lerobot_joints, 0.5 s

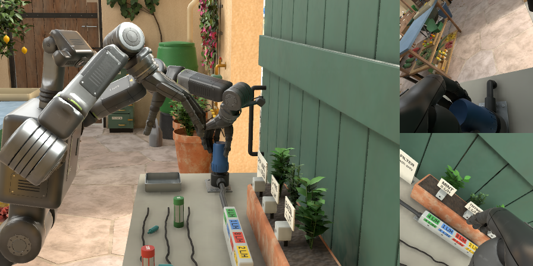R joints 153 71 -93 111 -80 100 -139, 395 -334 295, 0 0 -100, 100 0 0, 96, tips 15 -12 123, 21 106 124, 4 106 125, -13 107 122, -28 104 102. L joints 128 -2 -130 52 122 -115 154, 557 113 121, 0 1 -100, 45 -89 -1, 41, tips 14 -18 124, 21 -75 125, 4 -75 125, -13 -68 121, -28 -70 110. Torso joints 183. Base. Camera 369 -1432 548, 8 97 -23, 100 -8 0
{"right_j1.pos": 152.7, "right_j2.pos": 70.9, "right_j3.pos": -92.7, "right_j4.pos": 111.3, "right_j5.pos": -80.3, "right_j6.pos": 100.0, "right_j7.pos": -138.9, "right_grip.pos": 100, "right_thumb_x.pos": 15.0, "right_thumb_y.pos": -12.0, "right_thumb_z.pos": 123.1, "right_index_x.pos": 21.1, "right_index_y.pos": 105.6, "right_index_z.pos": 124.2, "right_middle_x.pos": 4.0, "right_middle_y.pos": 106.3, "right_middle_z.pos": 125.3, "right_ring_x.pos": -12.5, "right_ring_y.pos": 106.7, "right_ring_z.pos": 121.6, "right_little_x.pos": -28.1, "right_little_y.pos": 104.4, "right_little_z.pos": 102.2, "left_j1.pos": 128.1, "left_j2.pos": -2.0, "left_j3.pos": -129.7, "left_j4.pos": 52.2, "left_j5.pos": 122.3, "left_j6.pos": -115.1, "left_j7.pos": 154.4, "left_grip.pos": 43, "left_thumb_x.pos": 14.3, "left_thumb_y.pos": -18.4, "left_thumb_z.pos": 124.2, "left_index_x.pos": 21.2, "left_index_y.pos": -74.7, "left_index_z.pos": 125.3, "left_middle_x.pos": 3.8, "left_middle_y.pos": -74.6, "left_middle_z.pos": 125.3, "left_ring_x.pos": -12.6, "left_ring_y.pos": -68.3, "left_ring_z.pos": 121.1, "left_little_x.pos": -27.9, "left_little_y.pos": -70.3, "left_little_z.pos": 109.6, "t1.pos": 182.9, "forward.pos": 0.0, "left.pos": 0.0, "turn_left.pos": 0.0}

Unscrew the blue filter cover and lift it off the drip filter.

{"right_j1.pos": 152.7, "right_j2.pos": 71.0, "right_j3.pos": -92.7, "right_j4.pos": 111.3, "right_j5.pos": -80.3, "right_j6.pos": 100.0, "right_j7.pos": -139.0, "right_grip.pos": 100, "right_thumb_x.pos": 14.9, "right_thumb_y.pos": -12.0, "right_thumb_z.pos": 123.1, "right_index_x.pos": 21.1, "right_index_y.pos": 105.6, "right_index_z.pos": 124.3, "right_middle_x.pos": 3.9, "right_middle_y.pos": 106.3, "right_middle_z.pos": 125.3, "right_ring_x.pos": -12.6, "right_ring_y.pos": 106.7, "right_ring_z.pos": 121.6, "right_little_x.pos": -28.2, "right_little_y.pos": 104.3, "right_little_z.pos": 102.2, "left_j1.pos": 128.4, "left_j2.pos": -5.7, "left_j3.pos": -139.0, "left_j4.pos": 46.2, "left_j5.pos": 133.3, "left_j6.pos": -115.2, "left_j7.pos": 156.7, "left_grip.pos": 54, "left_thumb_x.pos": 14.5, "left_thumb_y.pos": -12.8, "left_thumb_z.pos": 124.3, "left_index_x.pos": 21.2, "left_index_y.pos": -81.4, "left_index_z.pos": 125.2, "left_middle_x.pos": 3.6, "left_middle_y.pos": -81.0, "left_middle_z.pos": 125.4, "left_ring_x.pos": -12.7, "left_ring_y.pos": -75.5, "left_ring_z.pos": 121.2, "left_little_x.pos": -27.9, "left_little_y.pos": -77.4, "left_little_z.pos": 109.6, "t1.pos": 183.5, "forward.pos": -0.1, "left.pos": 0.2, "turn_left.pos": 0.0}
